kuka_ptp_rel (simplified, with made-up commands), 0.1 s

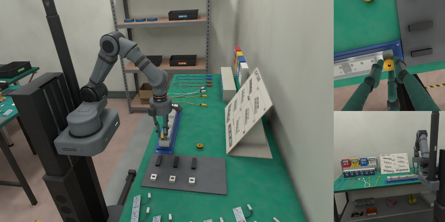R joints -93 103 27 109 -14 52 126, 395 99 84, 0 0 -100, 51 -86 0, 28. Torso joints 798. Base. Camera 599 -778 734, -17 85 -50, 98 16 -7

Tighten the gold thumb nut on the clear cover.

PTP_REL {A1 -0.60, A2 0.78, A3 0.47, A4 -0.82, A5 0.05, A6 0.67, A7 11.57}
GRIP(19.0)
